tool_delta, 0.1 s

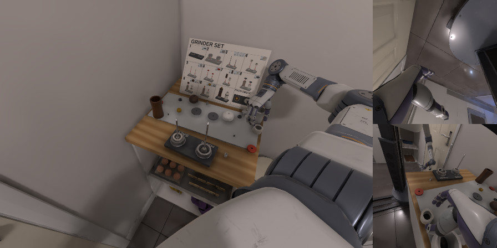R 322 487 476, 13 93 -33, -93 0 -37, 54, tips 15 12 125, 23 81 125, 7 81 125, -10 40 66, -21 39 60. L -213 830 -156, 57 21 -80, 48 -87 12, 96, tips 15 12 123, 21 -106 124, 4 -106 125, -13 -107 122, -28 -104 102. Base. Head -37 47. Camera 1413, 0 73 68, 100 0 0

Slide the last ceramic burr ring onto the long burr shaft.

R500500508500500500501t500500500i500500500m500500500r500500500l500500500 L500500500 B500500500
